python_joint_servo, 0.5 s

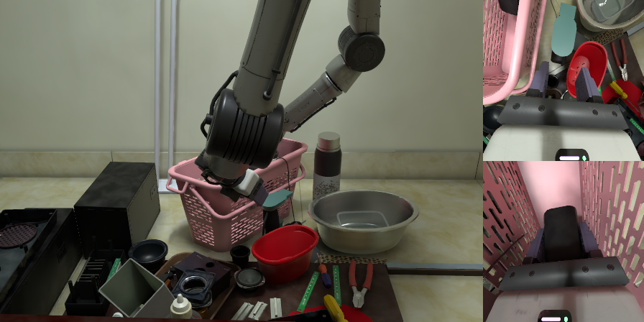R joints -6 14 -21 58 -155 35 -59, 290 -241 108, 21 16 -96, 88 -45 11, 50. L joints 13 19 -71 75 67 -45 99, 231 -11 219, -25 -60 -76, -92 40 -1, 47. Torso joints 21. Base. Camera -82 942 788, 30 -85 -43, -95 -32 -3
right.servo_j([-0.098, 0.238, -0.362, 1.018, -2.698, 0.619, -1.032])
right.gripper.move(0.050)
left.servo_j([0.224, 0.330, -1.233, 1.303, 1.164, -0.790, 1.729])
left.gripper.move(0.047)
torso.move(0.021)
base.move(0.000, 0.000, 0.000)

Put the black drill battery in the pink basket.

right.servo_j([0.091, 0.153, -0.434, 0.526, -2.516, 0.360, -1.238])
right.gripper.move(0.040)
left.servo_j([0.232, 0.470, -1.223, 1.573, 1.141, -0.860, 1.869])
